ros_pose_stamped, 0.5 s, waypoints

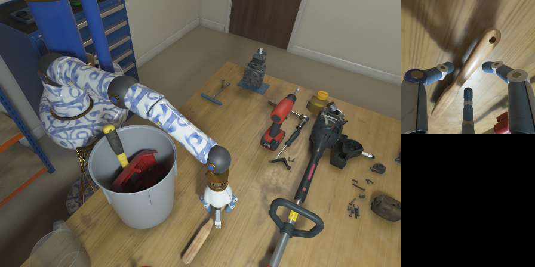R 569 460 41, 16 5 -99, 72 68 15, 56, tips 0 -36 147, 31 18 147, -31 18 146. Camera 924 291 850, -65 18 -74, 24 97 3
pose: {position: {x: 0.5687, y: 0.4604, z: 0.0405}, orientation: {x: 0.400, y: 0.913, z: 0.052, w: 0.062}}
gripper: {position: 0.0563}
thumb: {thumb_x: 0.0000, thumb_y: -0.0362, thumb_z: 0.1468}
index: {index_x: 0.0312, index_y: 0.0179, index_z: 0.1468}
middle: {middle_x: -0.0314, middle_y: 0.0183, middle_z: 0.1462}

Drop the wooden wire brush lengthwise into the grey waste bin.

pose: {position: {x: 0.5687, y: 0.4604, z: 0.0406}, orientation: {x: 0.399, y: 0.913, z: 0.053, w: 0.062}}
gripper: {position: 0.0166}
thumb: {thumb_x: 0.0000, thumb_y: -0.0083, thumb_z: 0.1460}
index: {index_x: 0.0212, index_y: 0.0121, index_z: 0.1469}
middle: {middle_x: -0.0214, middle_y: 0.0123, middle_z: 0.1462}
